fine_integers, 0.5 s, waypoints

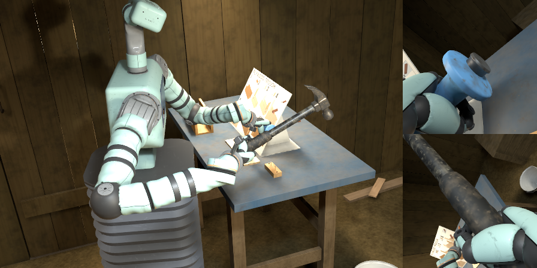R 320 -278 380, -3 95 32, 72 24 -65, 0, tips 33 56 80, 18 29 62, -2 29 60. L 460 195 137, 18 11 -98, -82 -53 -21, 0, tips 10 -51 91, 17 -27 77, 4 -32 56. Base. Camera 214 -1502 973, -1 91 -42, 100 -3 -8
31996,-27784,37986,-11652,-5256,-6776,0,3285,5574,7955,1790,2921,6236,-178,2860,5983,45985,19454,13686,-25985,14123,-1583,0,979,-5148,9123,1673,-2662,7673,429,-3189,5628,0,0,0

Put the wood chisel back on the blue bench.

31796,-27778,38186,-11539,-5489,-6977,0,2978,6246,7520,1742,2754,5312,-270,3031,5123,45988,19473,13682,-25991,14129,-1581,0,1713,-6931,7690,1578,-2495,7394,443,-3387,4905,800,-2349,-2566
